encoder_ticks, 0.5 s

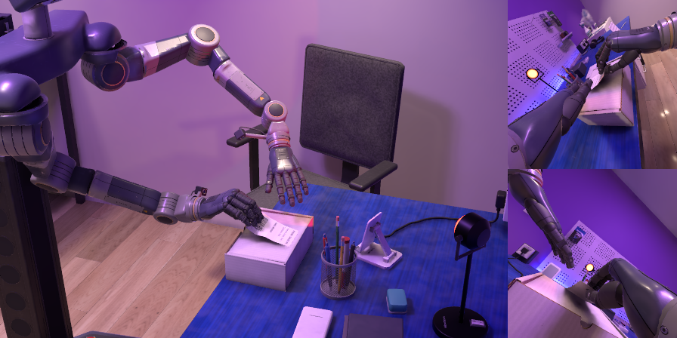R joints -104 46 106 73 -12 39 -33, 522 45 861, 88 -11 -47, 47 -6 88, 0, tips 15 43 124, 21 54 125, 4 54 125, -12 50 121, -28 53 110. L joints 47 89 -123 70 -15 39 88, 553 186 842, 8 -21 -97, -38 90 -23, 29, tips 55 -104 74, 27 -144 97, 4 -153 102, -18 -145 97, -39 -123 85. Torso joints 552. Base. Camera 865 -1363 1722, -21 87 -45, 97 23 -2
870,2570,3258,2874,1909,2496,1668,0,15,43,124,21,54,125,4,54,125,-12,50,121,-28,53,110,2583,3060,650,2845,1873,2493,3051,29,55,-104,74,27,-144,97,4,-153,102,-18,-145,97,-39,-123,85,552,0,0,2048

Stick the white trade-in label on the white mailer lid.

871,2562,3261,2857,1912,2510,1671,0,15,51,121,20,49,123,5,51,123,-13,49,120,-28,53,110,2504,3001,639,2833,1865,2403,3060,29,55,-104,74,27,-144,97,4,-153,102,-18,-145,97,-39,-123,85,552,0,0,2048
